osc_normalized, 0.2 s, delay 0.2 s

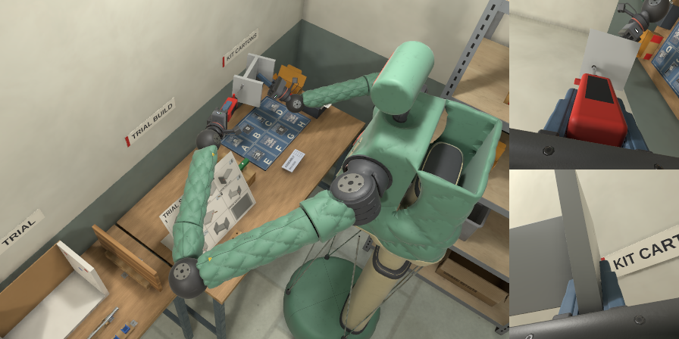R 704 -369 1201, 85 8 51, 18 -97 -16, 16. L 663 -13 1320, 17 -97 -17, -5 17 -98, 42. Base. Camera 39 1030 2596, 25 -53 -81, -88 -47 4

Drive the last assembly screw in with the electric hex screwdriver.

[0.000, 0.000, 0.000, 0.000, 0.000, 0.000, 1.00, -0.003, -0.008, -0.001, 0.000, 0.000, 0.000, 0.42, 0.000, 0.000, 0.000]
